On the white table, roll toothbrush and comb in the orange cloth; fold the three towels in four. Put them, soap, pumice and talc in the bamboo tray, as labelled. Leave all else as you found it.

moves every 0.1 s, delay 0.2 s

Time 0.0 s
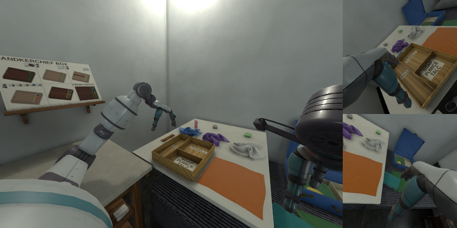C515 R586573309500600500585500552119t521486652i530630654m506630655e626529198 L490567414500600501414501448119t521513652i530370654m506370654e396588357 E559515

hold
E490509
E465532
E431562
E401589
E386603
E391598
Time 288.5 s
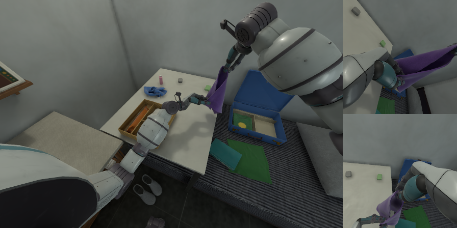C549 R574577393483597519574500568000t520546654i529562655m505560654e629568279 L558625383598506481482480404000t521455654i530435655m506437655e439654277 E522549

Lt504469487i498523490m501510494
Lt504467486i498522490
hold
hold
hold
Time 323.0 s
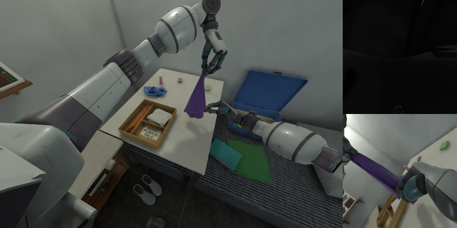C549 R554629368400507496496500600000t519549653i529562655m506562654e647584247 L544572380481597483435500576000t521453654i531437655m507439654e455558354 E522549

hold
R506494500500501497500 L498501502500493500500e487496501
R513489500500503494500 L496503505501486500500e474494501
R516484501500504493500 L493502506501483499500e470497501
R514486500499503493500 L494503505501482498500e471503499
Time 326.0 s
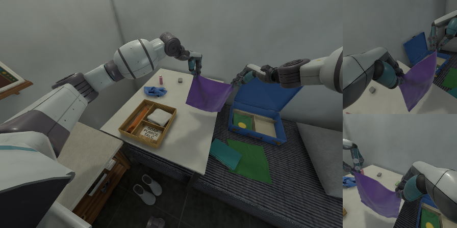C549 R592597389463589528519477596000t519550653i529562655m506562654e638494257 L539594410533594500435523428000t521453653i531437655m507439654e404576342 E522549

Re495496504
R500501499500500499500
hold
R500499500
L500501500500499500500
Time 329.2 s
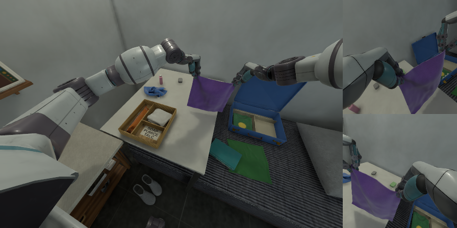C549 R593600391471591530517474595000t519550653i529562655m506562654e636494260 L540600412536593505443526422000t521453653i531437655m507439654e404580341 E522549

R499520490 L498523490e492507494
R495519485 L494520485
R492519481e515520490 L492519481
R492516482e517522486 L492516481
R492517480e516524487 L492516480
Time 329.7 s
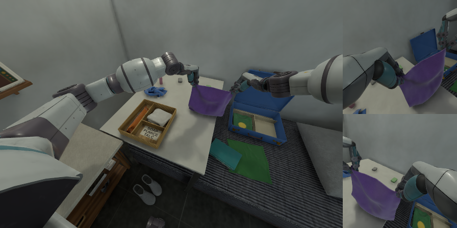C549 R592610385471591530517474595000t519550653i529562655m506562654e642504257 L539611406536593505443526422000t521453653i531437655m507439654e400584337 E522549

R492516480499500500500e516523485 L492516480
R492516479e515523485 L491516479499500501500
R491516478e514526486 L491516478
R491514479e514525484 L491514479
R491515479e513526484 L491514479
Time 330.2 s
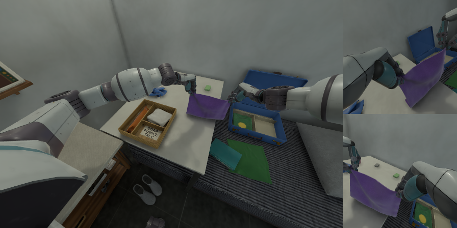C549 R587619374471591529517475595000t519550653i529562655m506562654e651516249 L534620396536593505443526422000t521453653i531437655m507439654e392588331 E522549

R491515479499500501500e512526484 L492514479499500500500
R491516479e511526484 L491515480
R492516479e509522486 L491517479499500501500
R492514480e506516489 L492514479
R491516479499500500500e505514491 L491515479499500501500
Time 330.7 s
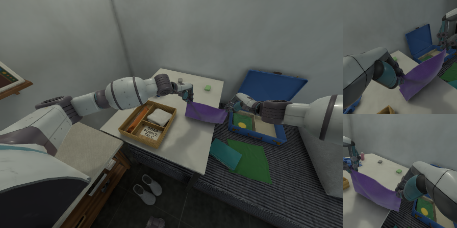C549 R583627363471591529518476595000t519550653i529562655m506562654e657529241 L530628385535593504443525422000t521453653i531437655m507439654e385591326 E522549

R491515480499500500500 L491514480
R491516479498500500500 L491516479498501501500
R491515480 L492516479
R492515480 L492514480
R491516479499500501500e503511493 L491516479499500501500
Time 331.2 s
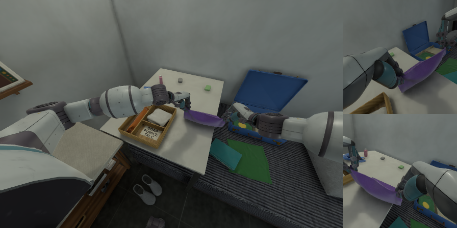C549 R578634352471592527518477596000t519550653i529562655m506562654e659537237 L525635373534594502442523422000t521453653i531438655m507439654e380593320 E522549

R492515479 L491515479
R491514480498500500500 L492514481499500501500
R495510488 L495509488
R498503496
L500501500499500500500
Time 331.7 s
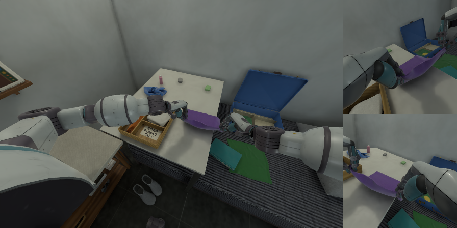C549 R574641342471592526518479596000t519550653i529562655m506562654e660542233 L521642364533594501442521422000t521453653i531438655m507439654e375595315 E522549

hold
hold
hold
hold
R500500502 L501501501
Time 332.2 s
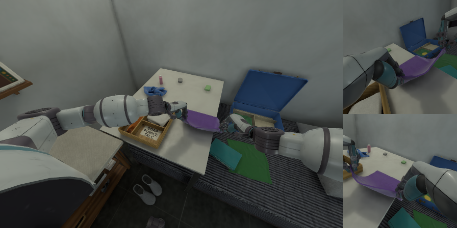C549 R574642341471592525518479596000t519550653i529562655m506562654e660542233 L521642364533594500442521421000t521453653i531438655m507439654e375595315 E522549

R503503510496500501500e497496509 L504503509497499502500
R507505518492500502500e494491517 L506505518494499505500
R509505523490500502500e492488521 L508505524492500506500
R509506523490500502500e491488523 L509506524492500506500
R509505523491500502500e490488524 L508506523492500506500
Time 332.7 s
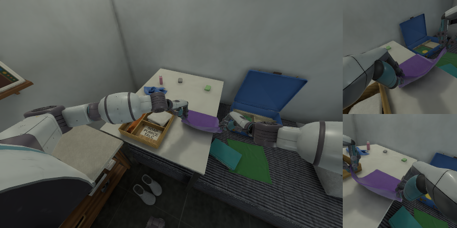C549 R576643346469593519518487597000t519550653i529562655m506562654e659541237 L522644368529596495442514420000t521453653i531438655m507439654e379595318 E522549

R508506521491500501500e489488525 L508507521492500506500
R508505522491500501500e487487526 L508505522493500505500
R508507521491500501500e486489526 L508507521493500505500
R509508522492500501500e486490525 L507508522494500506500
R509508522492500501500e485493526 L507509522494500506500
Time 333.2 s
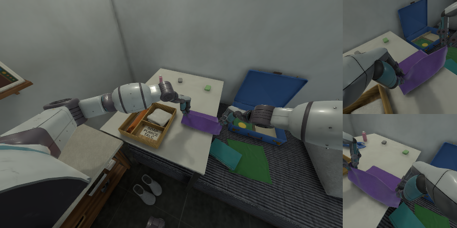C549 R580647357466594502518504598000t519550653i529562655m506562654e653535250 L527648380519596481441496420000t521453653i531438655m507439654e391594328 E522549

R509510521491500501500e485498525 L508509521493500505500
R508510520491501502500e488506520 L508509520493500505500
R507511520492501502500e491516516 L507510519494499505500
R508514518492500501500e493524513 L507511518494499506500
R507514518492500501500 L507512517494500506500
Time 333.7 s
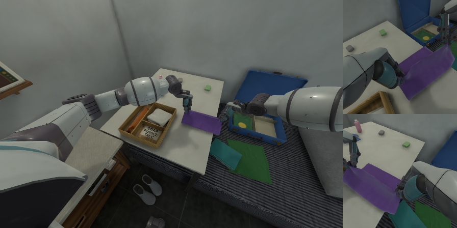C549 R585652368463592488518520596000t519550653i529562655m506562654e646533262 L530653390510594469441480421000t521453653i531438655m507439654e404593335 E522549

R508513518492500501500 L507511518494500505500
R507514518492500501500 L506513518494500505500e529496509
R507516518492500501500 L506514518494500505500
R507515519493500501500 L507512518494500505500
R507517517493501501500 L507515516494500505500
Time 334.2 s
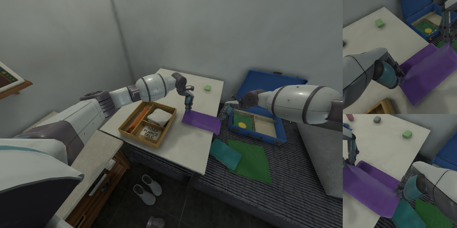C549 R588660377461588473517535592000t519550653i529562655m506562654e640545271 L533659399501590457444465425000t521453653i531438655m507439654e419593340 E522549

R507516517493501501500 L507513517495500504500
R506513517494500501500 L507511516496500504500
R503509510 L504508510498500503500
hold
L499498500
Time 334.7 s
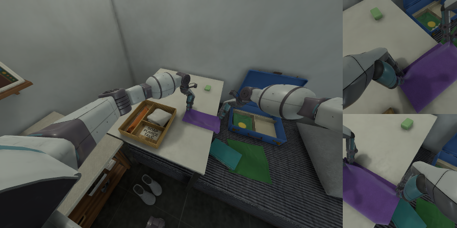C549 R591667385458583463516547587000t519550653i529562655m506562654e630558280 L536666407495585448447453429000t521453653i531438655m507439654e437593344 E522549

R500499499
hold
hold
R501501501
hold
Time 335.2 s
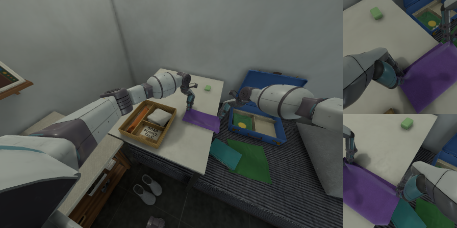C549 R591668386459583463516547587000t519550653i529563655m506562654e629559281 L536666408494585448447453429000t521453653i531438655m507439654e439592344 E522549

R500500500
hold
hold
hold
hold
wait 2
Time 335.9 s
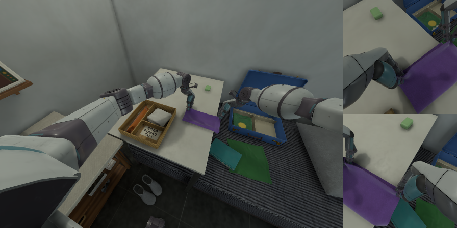C549 R592668386459583463516547587000t519550653i529563655m506562654e629559281 L536666408494585448447453429000t521453653i531438655m507439654e439592344 E522549

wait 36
R501501502 L501500502
R502502504 L502501503
R502502505 L502501504
R502502505 L501501504
L501500503
hold
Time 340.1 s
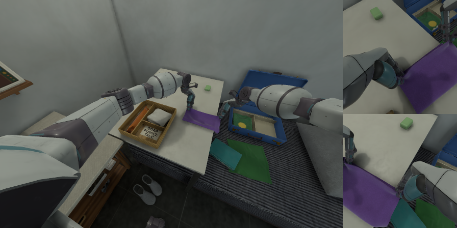C549 R592668387459583463516547587000t519550653i529563655m506562654e628560282 L537666409494585448447453429000t521453653i531438655m507439654e441592344 E522549

hold
hold
R501500500
hold
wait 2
R500499500 L500499500
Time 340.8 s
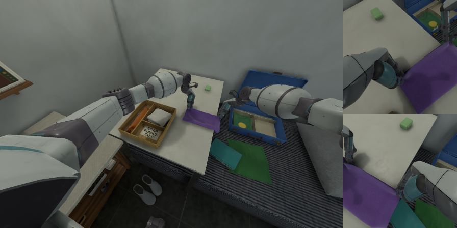C549 R593669388459583463516547587000t519550653i529563655m506562654e627561283 L537666409494585448447453429000t521453653i531438655m507439654e441592344 E522549

Rt504521491i499486494m500496497 Lt503478491i498514494m499503497
R500499500t503503497i500502499m500508499 L500499501t502495497i499495500m499491500
R500499500t502489500i501514500m500515500 L500499501t501508500i499486500m499486501
R500498501t503486500i501516499m500516501 Lt501512500i500483500m500483501
Rt503485501i501515499m500512501 L500498500t501514501i500485499m500487501
R500499500t501493501i500507500m500505501 Lt500506500i500494499m500494500
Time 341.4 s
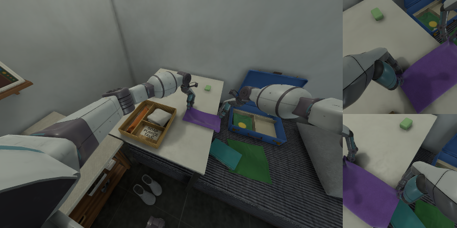C549 R593668388459583463516547587012t521543653i530574655m506575654e628560283 L537666410494585448447453429011t521458653i530426655m506426654e441592344 E522549

Rt500499500i500501500m500501500 L500499500t500501500i500500499m500499500
R500499500t499501500m500499500 Li500502500m500501500
Ri500498500e499497502
hold
hold
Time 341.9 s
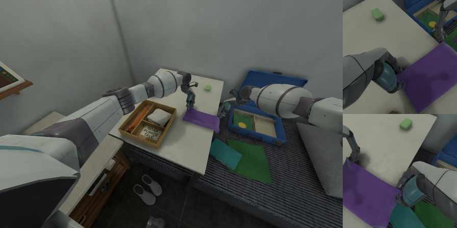C549 R593667388459583463516547587023t521536653i530580654m506580654e628560283 L537665410494585448447453429023t521464653i530420654m506420654e441592344 E522549

L500500500
hold
L500499500
R499499499
L500499500
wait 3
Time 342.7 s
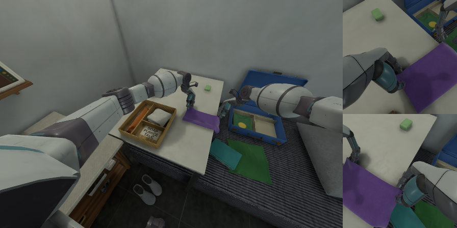C549 R592667388459583463516547587023t521536653i530579654m506580654e628559283 L537665410494585448447453429022t521464653i530421654m506421654e441592344 E522549

R503498503 L501498503
R505496505501500500500 L502495507
R506495506502500500500 L503494509
R507495506502500499500 L502494509
R507493504503498499500 L501492508
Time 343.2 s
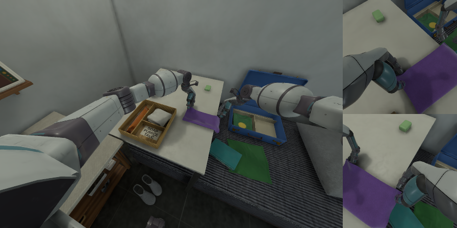C549 R594666389459584464516546587023t521536653i530579654m506580654e627559283 L538664411494585448447453429022t521464653i530421654m506421654e443591345 E522549

R507491503505496498500 L501489507501500499500
R508491500508493497500 L499487506502500498500
R509489498510491496500 L498486506502500498500
R509488496511490496500e516489485 L498484506502500498500
R509487496511490496500 L498483506502499498500
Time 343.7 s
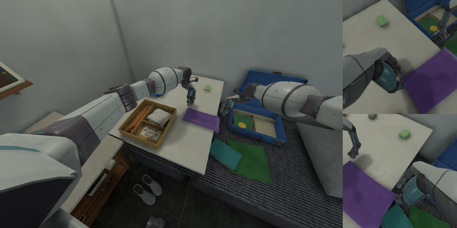C549 R598662391465588469511537592023t521536653i530579654m506580654e630558281 L538659415496586450447455428022t521464653i530421654m506421654e444589346 E522549

R509488496511490496500 L497483506503499498500e489492503
R510489496511489496500 L497484506503500498500e489492503
R510488496511489495500 L498483506502500497500
R509488496510490496500 L497483506502500497500
R506492498507494498500 L498490503
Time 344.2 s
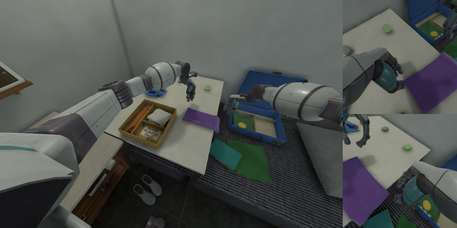C549 R604655389478596484492515599023t521536653i530579654m506580654e640553270 L537649419500589454445461426022t521464653i530421654m506421654e439584347 E522549

R502498499
hold
L500501501
hold
hold
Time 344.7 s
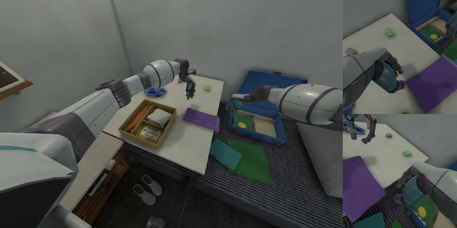C549 R605654389481598489487509599023t521536653i530579654m506580654e642553267 L536646420501589455445463425022t521464653i530421654m506421654e437584347 E522549

R501504494506495500500t500496500i500505500m500504500 L490491503
R502507490512491499500t500492500i500508500m500508500 L480483507500499500500
R504510486515490499500t500489500i500511500m500511500 L475479510
R503508487515490500500t500489500i500511500m500511500 L475479509
R504510487515490500500t500492500i500508500m500508500 L475479509499500500500
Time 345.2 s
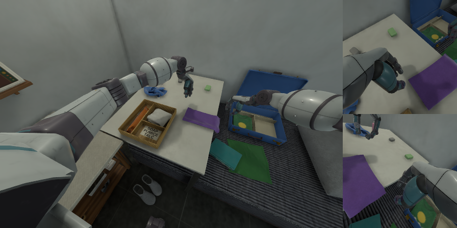C549 R606656386482598501477495597037t521529653i530587654m506587654e647558259 L530641422501589455445463425022t521464653i530421654m506421654e433582348 E522549

R504510488515490500500i500505500 L475480510499499499500
R504510487515490501500m500502500 L476480510e485488501
R504511487515490501500 L475480510
R504510487515491501500 L475480509
R503511487515491501500 L472483508499499500500
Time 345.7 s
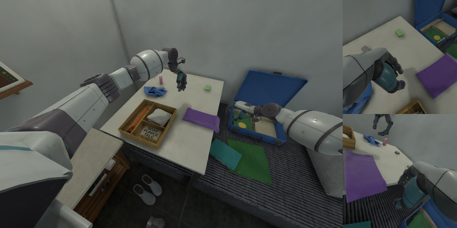C549 R608660381480595524460470587053t521521653i530595654m506595654e651577242 L517630427503589455445463425022t521464653i530421654m506421654e424576348 E522549

R502511489515491501500 L470484508
R501512489514491502500 L467486508499499500500
R500512490513492503500e484541482 L464489507
R498512490512492504500 L461491507499499500500
R497511491511492504500 L459492506498499500500e478492495
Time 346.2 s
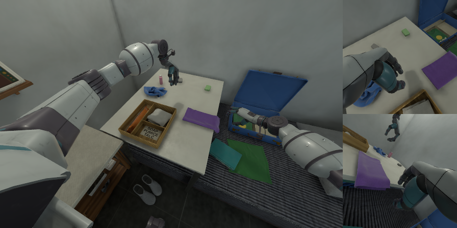C549 R608665376472586543449449569054t521521653i530595654m506595654e645601229 L500622431504589454447463424022t521464653i530421654m506421654e415573347 E522549

R496512491511492504500 L456494505498499500500e477492494
R494512492511493505500 L453496505498499500500e477494493
R493512493510494506500e476531499 L450499505498499500500e476496492
R493512493509494506500e473531502 L448501504498498500500
R492512493508493507500e471529505 L448500504
